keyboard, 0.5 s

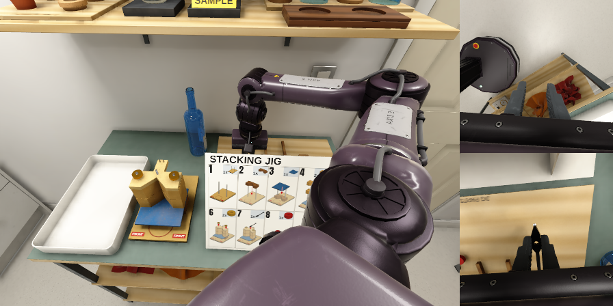R 63 550 500, 0 100 3, -100 0 4, 13. L -432 481 -36, 0 100 0, -75 0 66, 30. Base. Head -49 46. Camera 1512, 0 72 69, 100 0 0

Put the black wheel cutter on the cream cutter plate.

R> a120 r40 s28 x13
